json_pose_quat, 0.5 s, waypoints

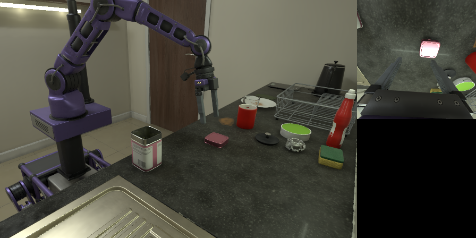R 599 229 118, 24 -1 -97, 0 100 -1, 80. Camera 951 -416 404, -56 73 -38, 78 62 3
{"arm": {"position": [0.599, 0.229, 0.118], "rotation": [0.122, -0.001, 0.993, -0.005], "gripper": 0.080}}

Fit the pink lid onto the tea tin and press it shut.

{"arm": {"position": [0.615, 0.280, 0.058], "rotation": [0.134, -0.005, 0.991, -0.004]}}
